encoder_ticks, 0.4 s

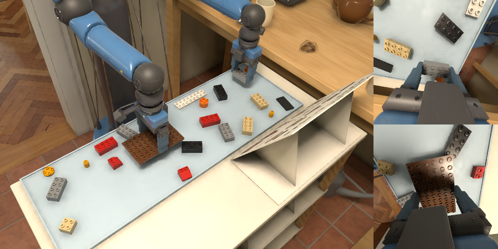R joints -6 2 85 -1 -87 -84, 445 -181 72, 0 -1 -100, 100 0 0, 88. L joints 6 -7 94 0 -87 -93, 388 250 67, 0 0 -100, -100 -6 0, 62. Torso joints 845. Base. Camera 974 -502 804, -51 44 -74, 63 78 3
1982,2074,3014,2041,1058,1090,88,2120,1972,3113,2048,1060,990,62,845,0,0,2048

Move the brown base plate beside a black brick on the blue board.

1840,2058,3010,2046,1075,1231,79,2119,1972,3113,2048,1060,990,53,845,0,0,2048
